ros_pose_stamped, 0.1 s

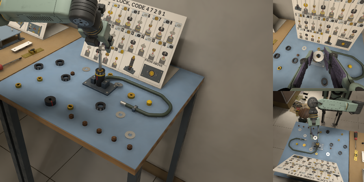R 784 -118 203, 63 20 -75, 28 -96 -2, 33. Base. Camera 80 -643 679, 70 37 -61, 52 -85 8
pose: {position: {x: 0.7842, y: -0.1183, z: 0.2030}, orientation: {x: -0.925, y: -0.129, z: -0.351, w: 0.061}}
gripper: {position: 0.0331}
base: {forward: 0.0000, left: 0.0000, turn_left: 0.000}

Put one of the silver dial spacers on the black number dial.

pose: {position: {x: 0.7921, y: -0.0999, z: 0.2040}, orientation: {x: -0.925, y: -0.130, z: -0.352, w: 0.062}}
gripper: {position: 0.0306}
base: {forward: 0.0001, left: 0.0002, turn_left: 0.000}
